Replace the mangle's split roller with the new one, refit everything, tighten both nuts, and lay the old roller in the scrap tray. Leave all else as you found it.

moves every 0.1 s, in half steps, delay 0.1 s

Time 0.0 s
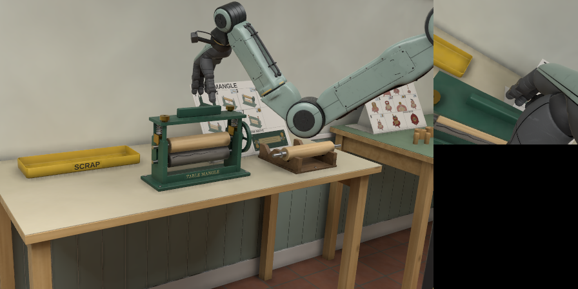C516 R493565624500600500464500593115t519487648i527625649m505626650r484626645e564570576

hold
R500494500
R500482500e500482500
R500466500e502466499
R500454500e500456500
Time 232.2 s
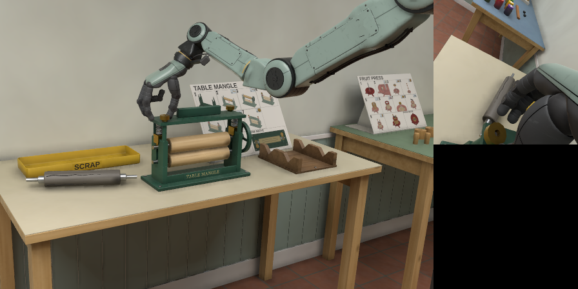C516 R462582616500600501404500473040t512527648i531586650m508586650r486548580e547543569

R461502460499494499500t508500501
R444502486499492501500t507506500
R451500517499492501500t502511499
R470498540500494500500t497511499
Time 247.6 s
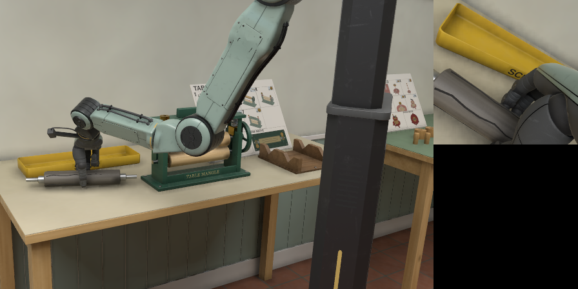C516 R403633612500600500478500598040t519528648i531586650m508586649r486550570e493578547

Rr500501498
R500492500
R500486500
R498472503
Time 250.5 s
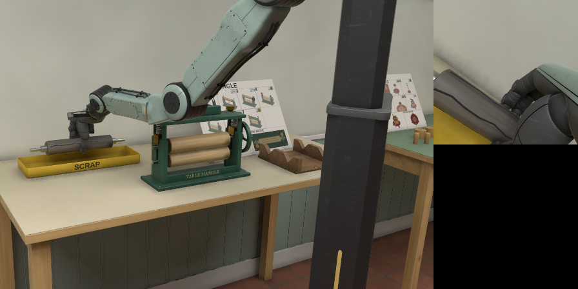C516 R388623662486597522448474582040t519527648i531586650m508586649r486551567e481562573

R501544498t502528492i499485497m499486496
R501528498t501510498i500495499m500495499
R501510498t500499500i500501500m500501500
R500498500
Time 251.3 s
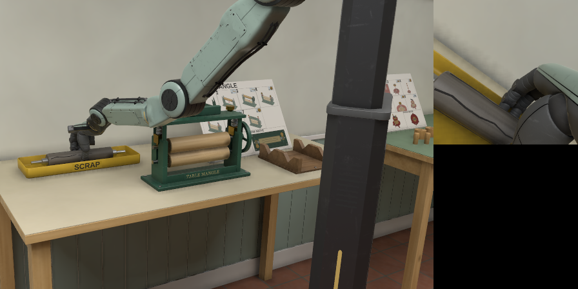C516 R389632661485596522449474582046t519524648i531588650m508589650r486551567e480561573

Rt501492501m500509500r500497507
Rt501495500i500503500m500505500r500498509
Rt500497500m500501500r500499507
Rt500498500m500497500r500500505
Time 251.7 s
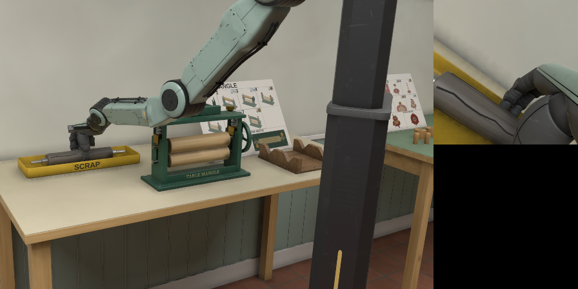C516 R389631661485596522449474582058t520519649i531594650m508596650r486549575e480561573

R500498500r500500503
R500478500r500500502
R500454500t500498500i500502500m500502500
R503442499t500495500i500505500m500506500
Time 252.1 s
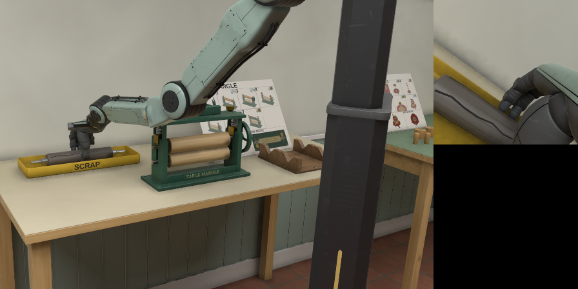C516 R388628661486596522449474582058t519517649i531594650m508594650r486549579e480561573

R507440497t500492500i500509500m500509500
R515432495t500490500i500511500m500510500
R527426491t500491500i500509500m500509500
R533418488
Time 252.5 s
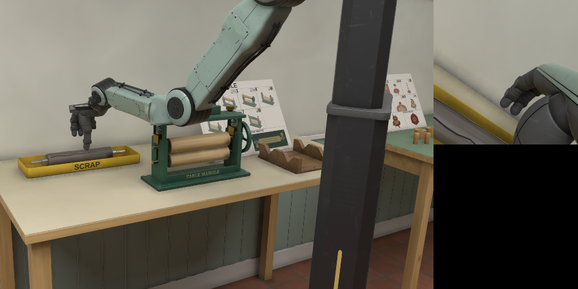C516 R391613660485596522449473582077t519508649i531604650m508604650r486549579e484565570

R539412486
R536418487
R530432490
R518460494
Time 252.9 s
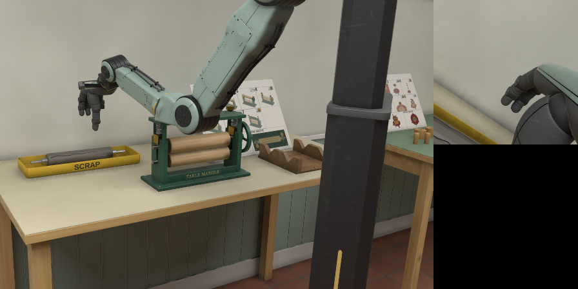C516 R399595657485596522449473582084t519504649i531607650m508608650r486549579e489570567

R506488499
hold
hold
hold
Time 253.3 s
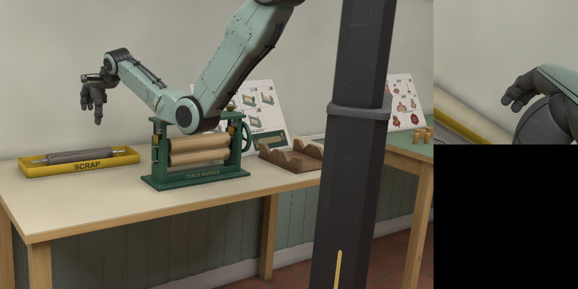C516 R400592657485596522449474582084t519504649i531607650m508608650r486549579e490570567

hold
hold
hold
hold
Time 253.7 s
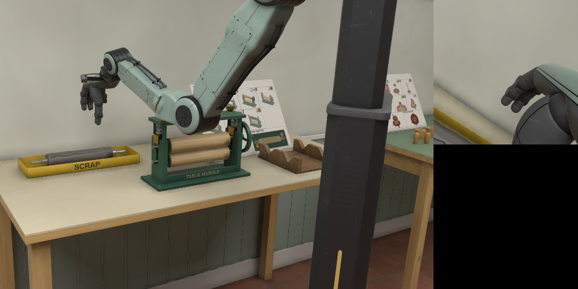C516 R401592657486596522449474582084t519504649i531607650m508608650r486549579e490570567

hold
hold
hold
hold
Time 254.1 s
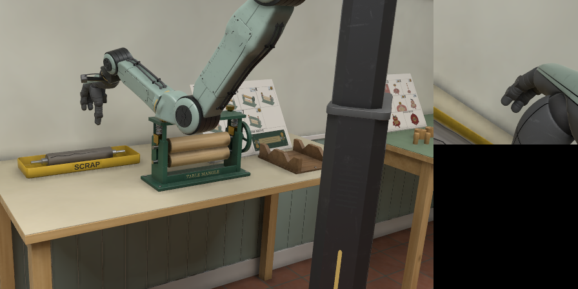C516 R400592657486596522449474582084t519504649i531607650m508608650r486549579e490570567

done
